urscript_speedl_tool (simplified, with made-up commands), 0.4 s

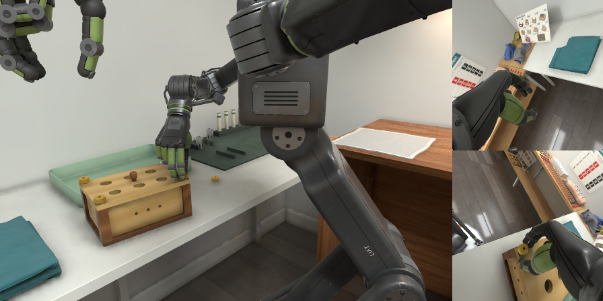R -121 307 779, 0 100 1, -15 1 -99, 31, tips 14 24 125, 23 71 125, 6 69 125, -10 41 63, -21 39 59. L -163 16 331, -1 100 0, 99 1 12, 34, tips 15 -22 124, 23 -71 125, 7 -71 125, -10 -41 66, -21 -39 60. Base. Camera 1192, -1 31 95, 100 3 0

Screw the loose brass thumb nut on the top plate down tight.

right: speedl(in_tool([-0.004, 0.000, -0.002, -0.01, 0.00, -0.49]), a=5)
right: rq_move(173)
right: set_thumb([0.000, 0.000, 0.000])
right: set_index([0.001, -0.002, 0.000])
right: set_middle([0.000, 0.000, 0.000])
right: set_ring([0.000, 0.000, 0.003])
right: set_little([0.000, 0.000, 0.000])
left: speedl(in_tool([0.000, -0.002, 0.001, 0.00, 0.00, 0.00]), a=5)
left: rq_move(165)
left: set_thumb([0.000, 0.000, 0.000])
left: set_index([0.000, 0.000, 0.000])
left: set_middle([0.000, 0.000, 0.000])
left: set_ring([0.000, 0.000, 0.000])
left: set_little([0.000, 0.000, 0.000])
set_base([0.000, 0.000, 0.000])
